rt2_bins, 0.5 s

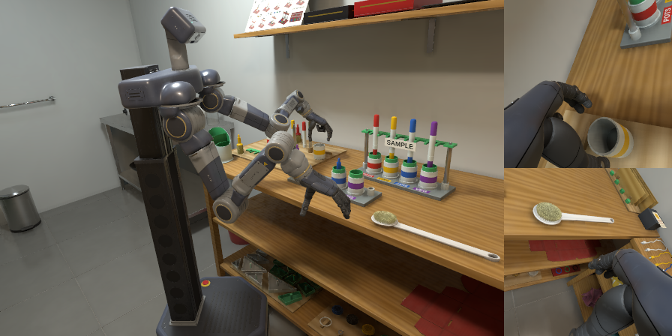R 481 -320 131, 0 0 -100, 100 0 0, 96, tips 15 -12 123, 21 106 124, 4 106 125, -13 107 122, -28 104 102. L 551 465 113, 0 0 -100, -100 8 0, 73, tips 15 -3 125, 23 -91 126, 7 -90 126, -10 -40 66, -21 -40 59. Base. Camera 389 -1161 602, -11 93 -36, 99 8 -9

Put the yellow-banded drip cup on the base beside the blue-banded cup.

0 128 128 128 128 128 128 0 128 128 128 128 128 128 128 128 128 128 128 128 128 128 128 128 126 128 128 128 128 62 128 128 128 128 128 128 128 128 128 128 128 128 128 128 128 128 128 128
